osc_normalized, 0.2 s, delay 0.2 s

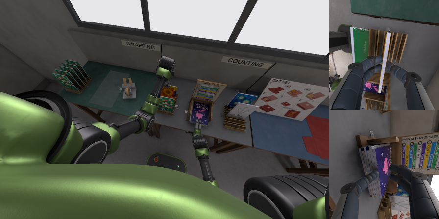R 469 -156 870, 96 1 -28, 28 0 96, 22, tips 0 -20 145, 12 19 146, -12 18 146. L 639 135 1037, -12 0 -99, 99 5 -12, 0, tips 0 8 144, 12 -9 146, -12 -10 146. Base. Camera 96 16 1693, 45 12 -88, 25 -97 0

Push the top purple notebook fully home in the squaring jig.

[0.000, 0.000, 0.000, 0.000, 0.000, 0.000, 0.65, 0.000, 0.000, 0.000, 0.000, 0.000, 0.000, 0.000, 0.000, 0.000, 0.001, -0.001, 0.006, 0.000, 0.000, 0.000, 1.00, 0.000, 0.000, 0.000, 0.000, 0.000, 0.000, 0.000, 0.000, 0.000, 0.000, 0.000, 0.000]
